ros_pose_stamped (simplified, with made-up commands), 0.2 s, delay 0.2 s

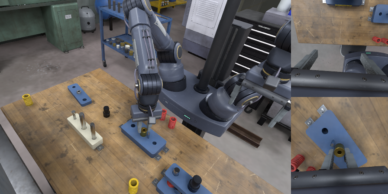R 437 9 62, 0 0 -100, 87 -50 0, 27. L 293 289 291, 0 0 -100, 0 -100 0, 110. Base. Camera 806 318 636, -58 -50 -64, -71 70 9
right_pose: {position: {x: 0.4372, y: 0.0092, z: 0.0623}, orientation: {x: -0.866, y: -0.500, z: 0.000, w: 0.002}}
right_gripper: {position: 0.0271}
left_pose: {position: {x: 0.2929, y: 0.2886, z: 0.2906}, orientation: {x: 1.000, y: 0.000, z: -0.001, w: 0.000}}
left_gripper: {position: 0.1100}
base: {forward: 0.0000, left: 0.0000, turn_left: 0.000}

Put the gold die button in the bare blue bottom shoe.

right_pose: {position: {x: 0.4378, y: 0.0097, z: 0.0620}, orientation: {x: -0.866, y: -0.500, z: -0.001, w: 0.002}}
right_gripper: {position: 0.0000}
left_pose: {position: {x: 0.2933, y: 0.2886, z: 0.2903}, orientation: {x: 1.000, y: 0.000, z: 0.000, w: 0.000}}
